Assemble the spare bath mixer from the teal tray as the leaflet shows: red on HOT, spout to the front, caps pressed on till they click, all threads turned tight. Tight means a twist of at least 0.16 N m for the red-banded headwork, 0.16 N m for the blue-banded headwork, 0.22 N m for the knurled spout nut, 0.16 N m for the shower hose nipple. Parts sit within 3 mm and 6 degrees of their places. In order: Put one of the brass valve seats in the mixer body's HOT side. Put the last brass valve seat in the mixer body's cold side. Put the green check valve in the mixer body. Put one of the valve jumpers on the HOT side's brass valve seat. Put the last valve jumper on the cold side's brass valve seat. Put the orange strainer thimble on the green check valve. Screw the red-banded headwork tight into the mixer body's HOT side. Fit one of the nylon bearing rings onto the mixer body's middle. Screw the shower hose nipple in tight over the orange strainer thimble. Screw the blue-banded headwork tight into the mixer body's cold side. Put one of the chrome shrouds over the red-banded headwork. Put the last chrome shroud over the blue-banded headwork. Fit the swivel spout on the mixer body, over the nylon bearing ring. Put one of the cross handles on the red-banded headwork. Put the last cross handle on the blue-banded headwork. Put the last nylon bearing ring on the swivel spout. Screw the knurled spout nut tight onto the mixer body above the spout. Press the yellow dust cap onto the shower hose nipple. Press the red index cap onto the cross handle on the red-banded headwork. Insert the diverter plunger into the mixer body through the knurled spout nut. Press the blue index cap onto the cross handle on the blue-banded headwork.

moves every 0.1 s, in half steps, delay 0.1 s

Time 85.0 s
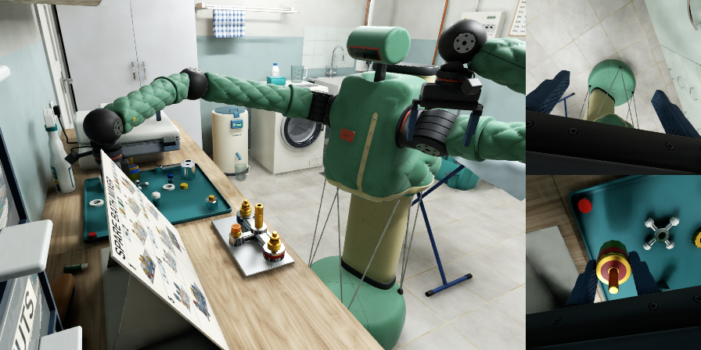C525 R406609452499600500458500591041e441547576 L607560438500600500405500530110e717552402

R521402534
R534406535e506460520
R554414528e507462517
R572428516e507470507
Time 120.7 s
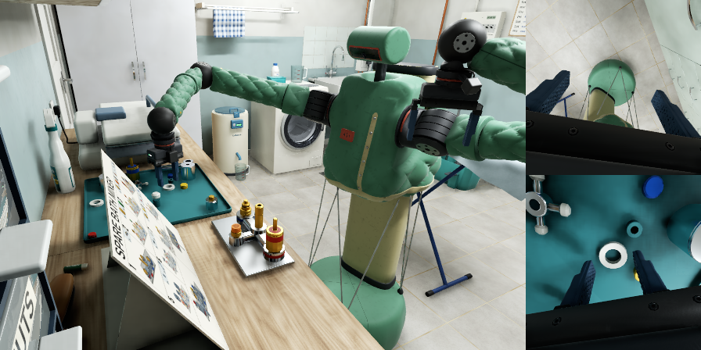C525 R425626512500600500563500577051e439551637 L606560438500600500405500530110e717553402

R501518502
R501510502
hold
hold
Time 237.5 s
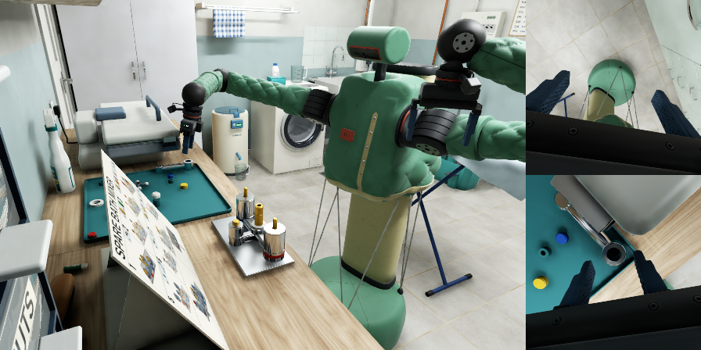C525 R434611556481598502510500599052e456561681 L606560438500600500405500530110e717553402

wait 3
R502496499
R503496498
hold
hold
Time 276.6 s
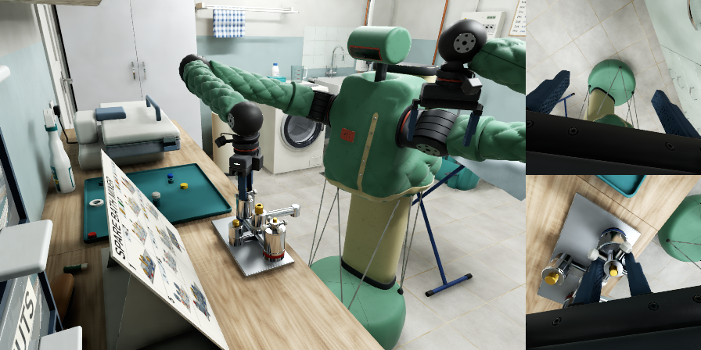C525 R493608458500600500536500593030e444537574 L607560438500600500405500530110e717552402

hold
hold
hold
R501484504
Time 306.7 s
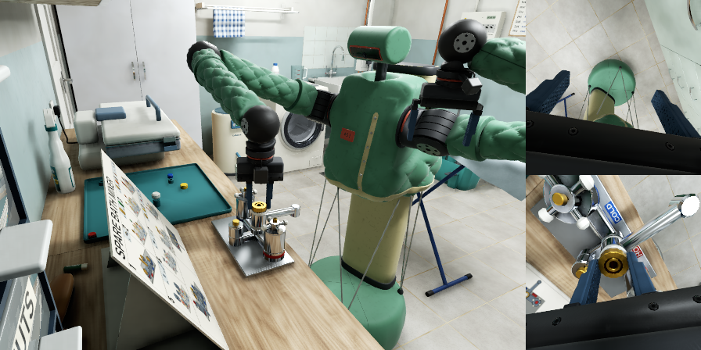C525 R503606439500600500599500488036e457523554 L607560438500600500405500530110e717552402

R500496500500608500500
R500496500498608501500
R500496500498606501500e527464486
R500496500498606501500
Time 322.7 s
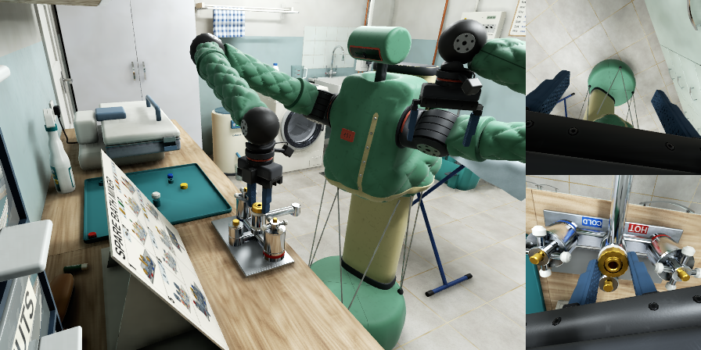C525 R502607439500600500568500426038e459519553 L607560438500600500405500530110e717552402

R501496502500512500500
hold
hold
R501496502498502501510
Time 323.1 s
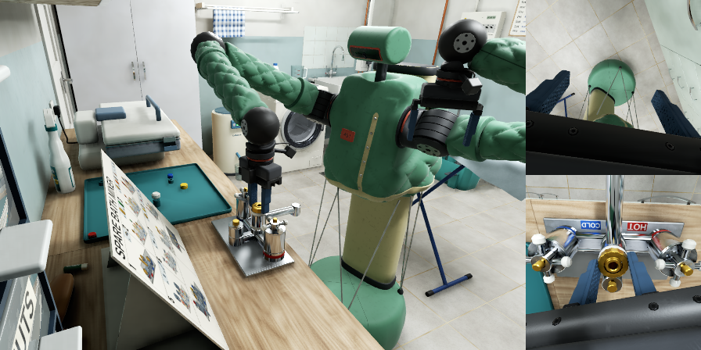C525 R502607439500600501564500423037e460518553 L607560438500600500405500530110e717552402

hold
hold
hold
hold
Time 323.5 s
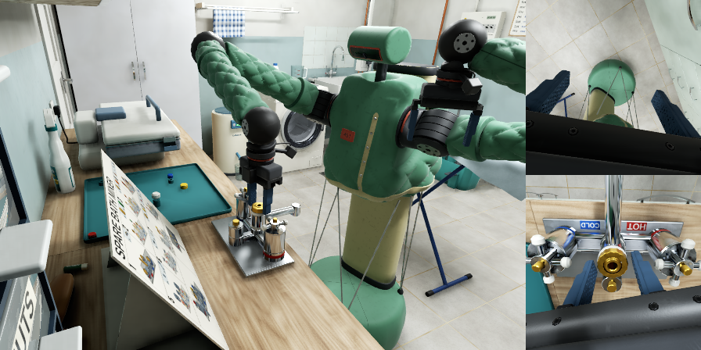C525 R503607438500600500564500423047e460518553 L607560438500600500405500530110e717552402

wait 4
R499498506
hold
R499496503
hold
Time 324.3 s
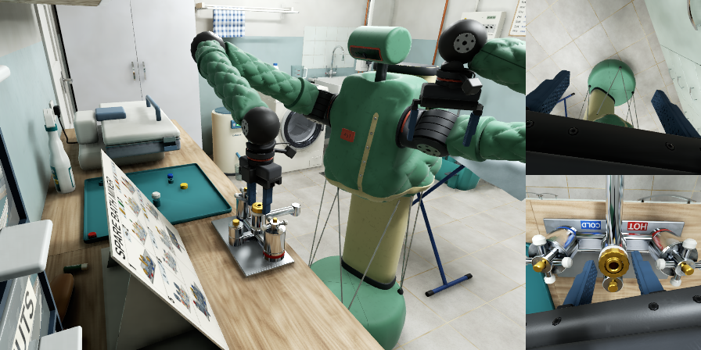C525 R502607439500600500564500423047e460518554 L607560438500600500405500530110e717552402

hold
R499484503
R499470506500498500500
R491460516500492500500
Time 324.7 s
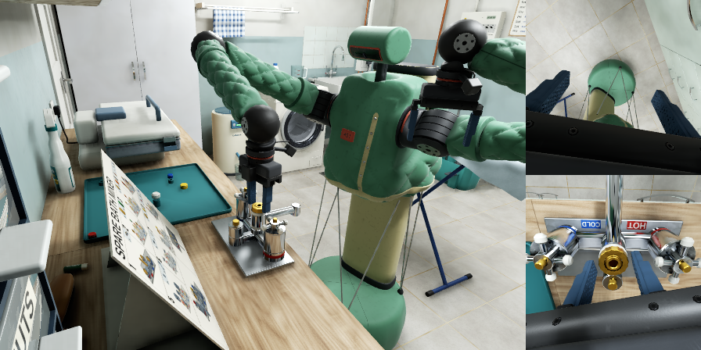C525 R502604439499600500564500423047e460517554 L606560437500600500405500530110e717552402

R481456528499486498500
R466460543499476498500
R456468555500468500490e477506548
R451478559500464500500e475510552
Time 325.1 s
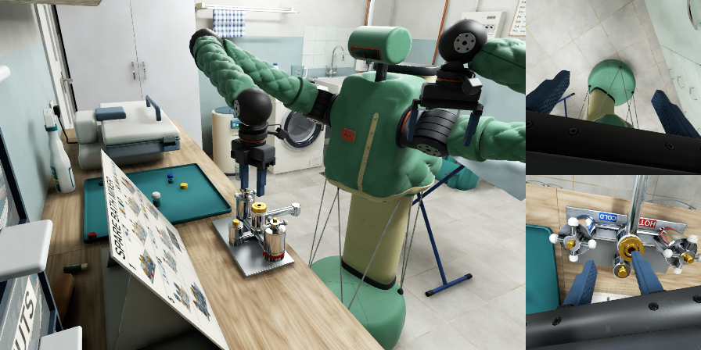C525 R496596447500600500576500435047e456516565 L606560438500600500405500530110e717552402

R449482560500462500500
R452490560500462500500
R450494561500462500500
R452498560503464501500
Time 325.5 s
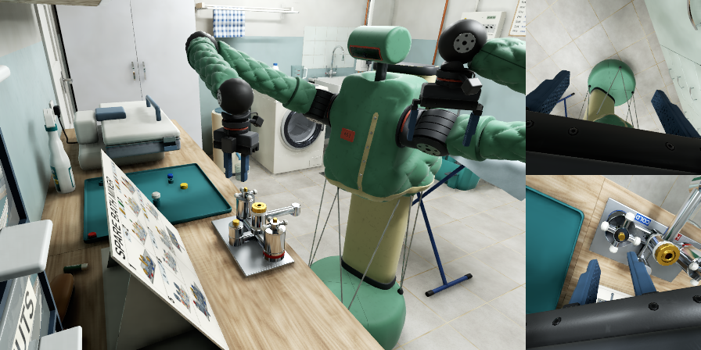C525 R484594459500600499592500460037e449520580 L607560438500600500405500530110e717552402

R450498561501464502500e479526554
R452502560500462500500e481524557
R451504563500462500500
R450506561500462500500
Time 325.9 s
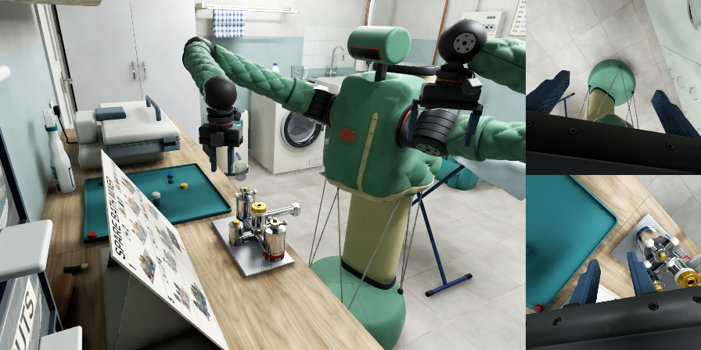C525 R474595472500600500599500487037e445524595 L607560438500600500405500530110e717552402

R450508561500462500500
R451510559500464500500
R450512561500464500500e489530554
R452514560500464500500e492526552
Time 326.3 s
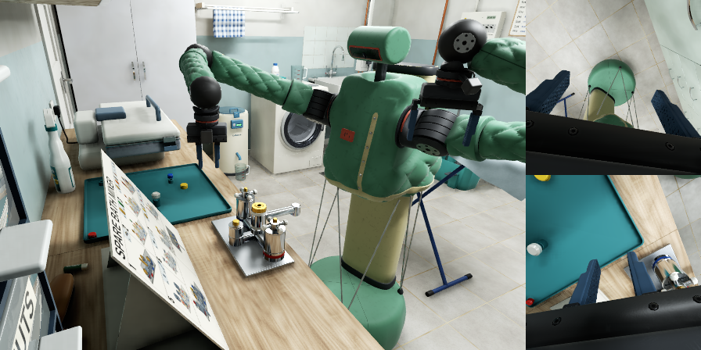C525 R462598485500600499599500516037e442531610 L606560438500600500405500530110e717552402

R452516560500462500500
R452522560500462500500
R451524559501464502500
R448530563501462502500e497534551
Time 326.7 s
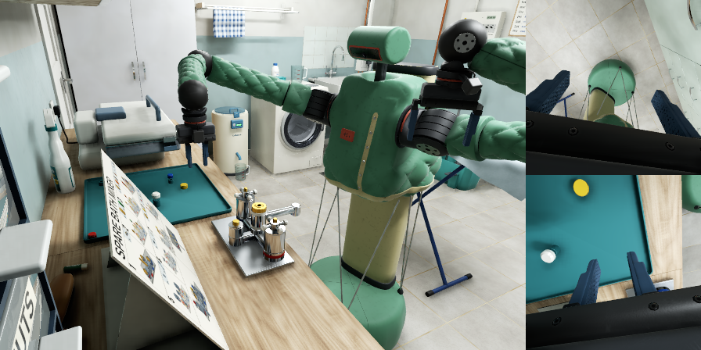C525 R451603497500600500590500543037e440539624 L607560438500600500405500530110e717552402

R450534561500462500500e499532552
R453544559500464500500
R456552555500466500500
R465554544500474500500
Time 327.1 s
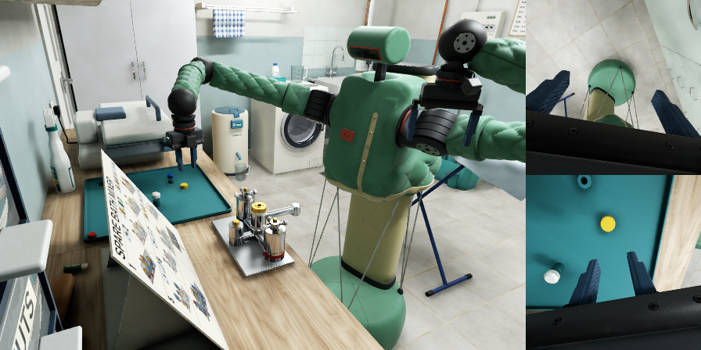C525 R442611508500600500577500564037e440544634 L607560438500600500405500530110e717553402

R476552529500484500500
R489540515500492500500
R497524507501496502500
R502510503
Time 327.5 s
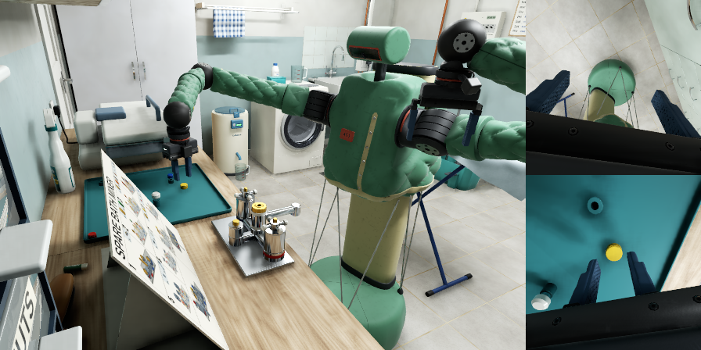C525 R437622514500600500569500572037e440552639 L606560438500600500405500530110e717553402

Re498496490
hold
hold
hold
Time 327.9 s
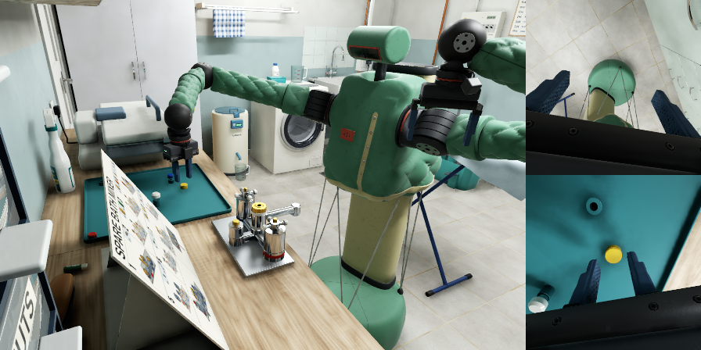C525 R437622514500600500569500572037e440551639 L606560438500600500405500530110e717552402

hold
hold
R501498502
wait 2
R501508502
R501518502
R501524502
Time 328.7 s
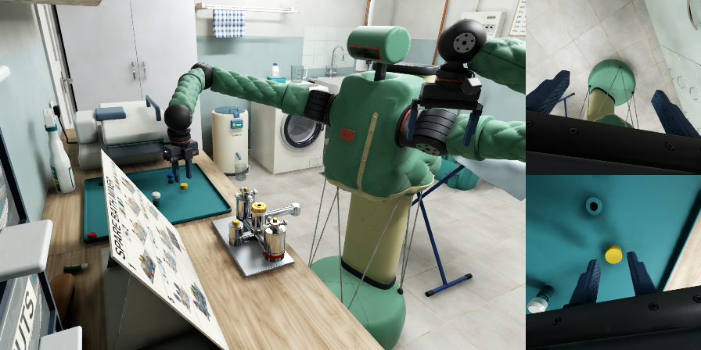C525 R438624514500600500569500572037e440552639 L606560438500600500405500530110e717552402

R500526500
R501522502
R501512502
R501504502
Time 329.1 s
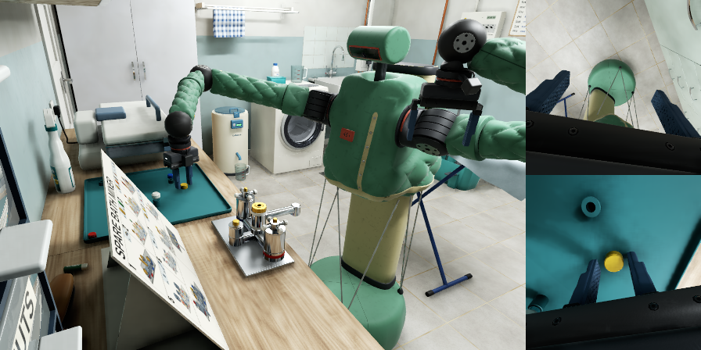C525 R438629514500600500569500572037e439554638 L606560438500600500405500530110e717552402

hold
hold
R501496502500500500463
hold
hold
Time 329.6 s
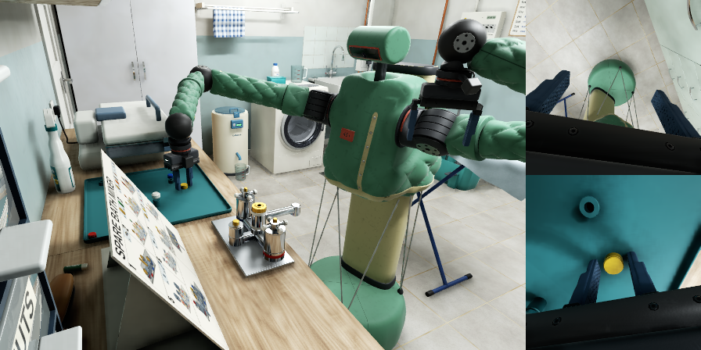C525 R438630513500600500569500572037e439554638 L606560438500600500405500530110e717552402

hold
hold
hold
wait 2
R501486502
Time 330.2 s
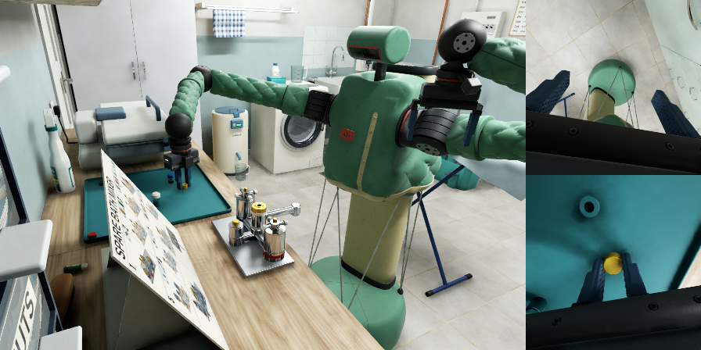C525 R438630513500600500569500572024e439554638 L606560438500600500405500530110e717552402

R502470499500498500500
R510448486500492500500e500476478
R523434470500486500500e498468462
R533430450500480500500e494468443
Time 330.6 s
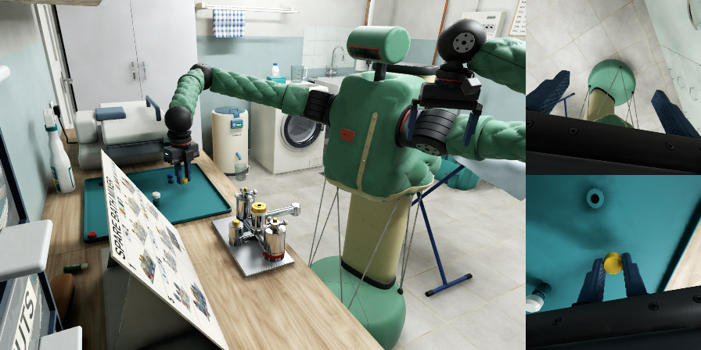C525 R439622511500600500566500575024e439551637 L606560438500600500405500530110e717553402

R542436434500472500500e493468427
R548444423500468500500e494468414
R552454420500466500500e495474409
R552460417499464498500e497478405
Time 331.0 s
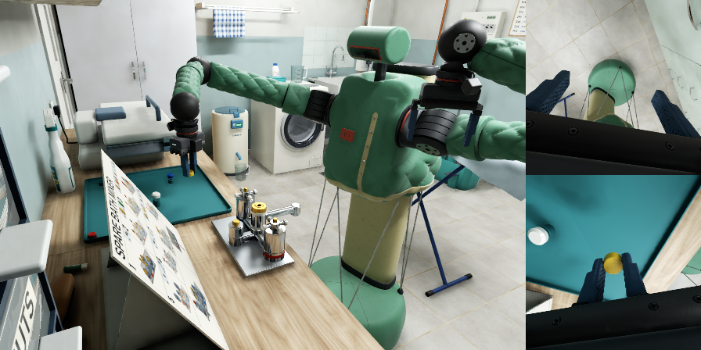C525 R450608494500600501545500589024e439542619 L606560437500600500405500530110e717552402

R551466419499464498500e500482405
R554470416498464501500e504486400
R554476416498464501500e506488401
R552480417499464498500e508496399
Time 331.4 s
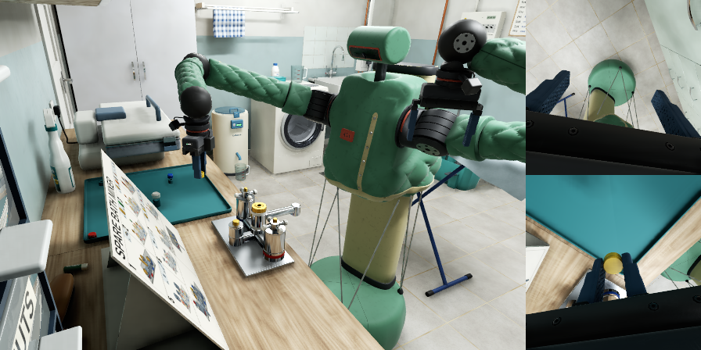C525 R461602475500600500520500598024e440538600 L607560437500600500405500530110e717553402

R554482416499464498500e511496397
R554490416500464500500e514500398
R554492416498464501500e519504397
R554496416498462501500e521508398
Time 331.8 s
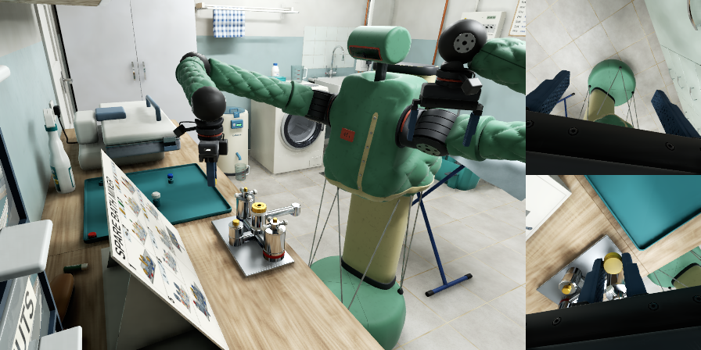C525 R473600456500600501492499600024e443536578 L607560438500600500405500530110e717552402

R551502419498464501500e524512401
R552510420499464498500e525518400
R548520425499468498500e525526407
R538528439498474501500e522526424
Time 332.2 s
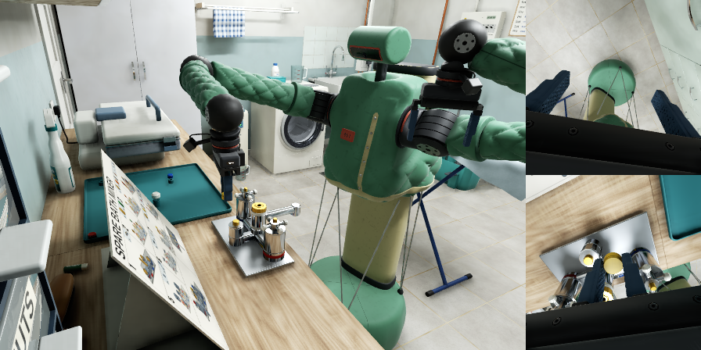C525 R484602438501600501466500594024e448538559 L607560437500600500405500530110e717552402

R526534460498482501500
R515528483497490499500
R507520495
R501508502500500500500
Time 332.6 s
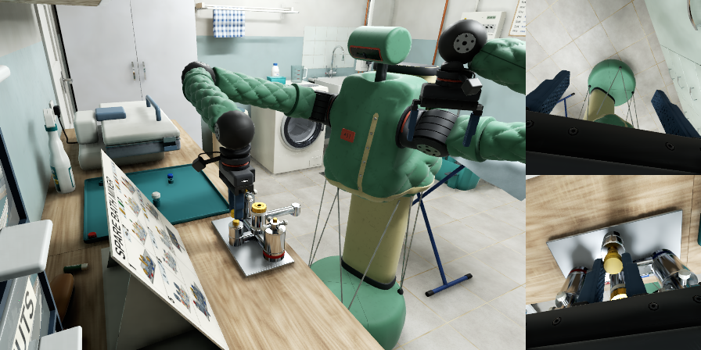C525 R488609432500600500458500591024e450542553 L606560438500600500405500530110e717552402

hold
hold
R499498503
hold
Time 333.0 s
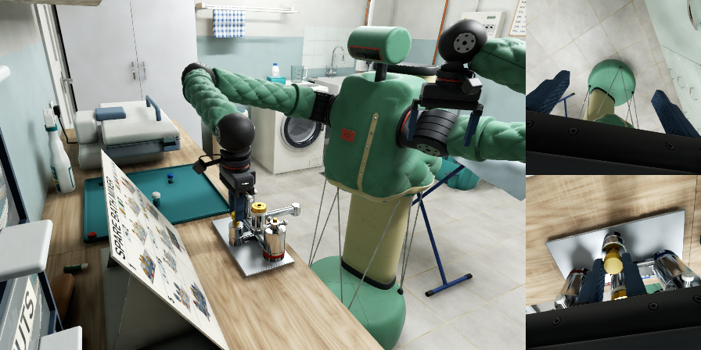C525 R488610432500600500458500591024e450542552 L607560437500600500405500530110e717552402

hold
hold
R499496506
hold
hold
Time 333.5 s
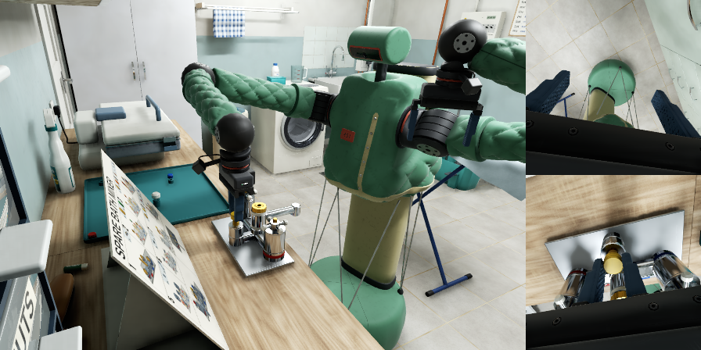C525 R488609432500600500458500591024e450542553 L607560438500600500405500530110e717552402

hold
R501502502
R501508502
R499508503
R499504503
